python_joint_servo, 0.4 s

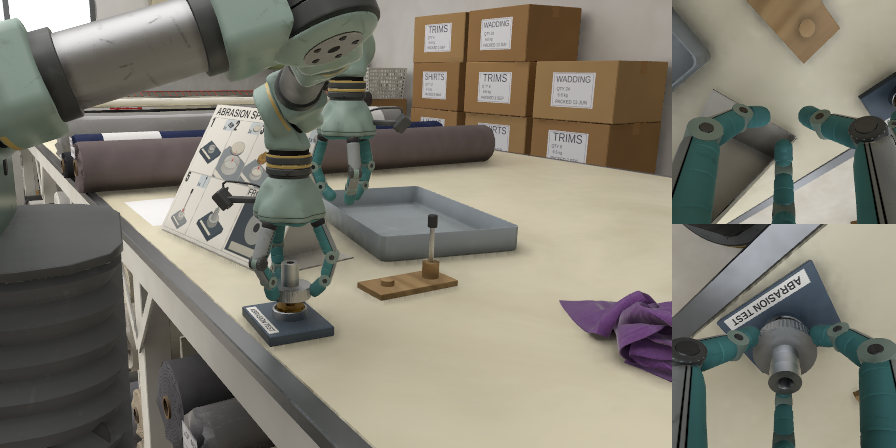R joints 110 7 -114 100 -95 78 -150, 440 25 58, 0 0 -100, 83 55 0, 50, tips 0 -32 146, 29 16 146, -29 16 146. L joints 110 28 -108 77 -104 105 -82, 578 185 147, 0 0 -100, -8 -100 0, 30, tips 0 23 146, 20 -11 146, -20 -12 146. Torso joints 260. Base. Camera 227 -770 339, 32 92 -23, 94 -33 1
right.servo_j([1.923, 0.118, -1.985, 1.753, -1.655, 1.370, -2.619])
right.gripper.move(0.050)
right.move_thumb(0.000, -0.032, 0.146)
right.move_index(0.029, 0.016, 0.146)
right.move_middle(-0.029, 0.016, 0.146)
left.servo_j([1.926, 0.490, -1.877, 1.347, -1.817, 1.832, -1.434])
left.gripper.move(0.030)
left.move_thumb(0.000, 0.023, 0.146)
left.move_index(0.020, -0.011, 0.146)
left.move_middle(-0.020, -0.012, 0.146)
torso.move(0.260)
base.move(0.000, 0.000, 0.000)

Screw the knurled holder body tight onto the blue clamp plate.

right.servo_j([1.880, 0.109, -2.009, 1.750, -1.691, 1.335, -2.589])
right.gripper.move(0.035)
right.move_thumb(0.000, -0.011, 0.137)
right.move_index(0.000, 0.000, 0.131)
right.move_middle(0.000, 0.002, 0.132)
left.servo_j([1.925, 0.489, -1.877, 1.344, -1.816, 1.832, -1.436])
left.move_thumb(0.000, 0.024, 0.146)
left.move_middle(-0.019, -0.011, 0.146)
